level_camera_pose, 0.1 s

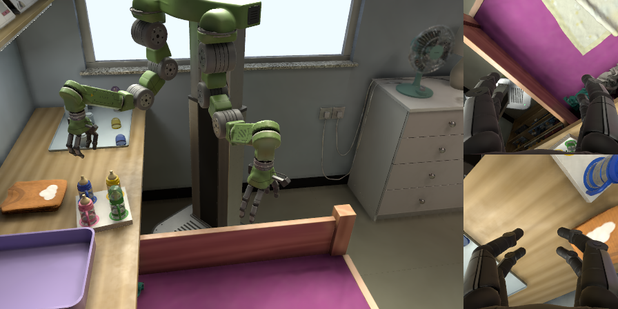R -578 835 1305, 0 100 -1, -41 -1 -91, 54, tips 18 -35 147, 18 35 147, -18 35 147, -18 -35 147. L 114 783 928, 0 100 0, -58 0 -81, 126, tips 18 74 147, 18 -74 147, -18 -74 147, -18 74 147. Base. Camera 977, 2 54 84, 100 -3 0
R355709576500600499459499409054t500500500i500500500m500500500r500500500 L528696482500600500442500419126t500500500i500500500m500500500r500500500 B500500500

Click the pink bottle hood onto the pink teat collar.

R357714584500600500461500408053
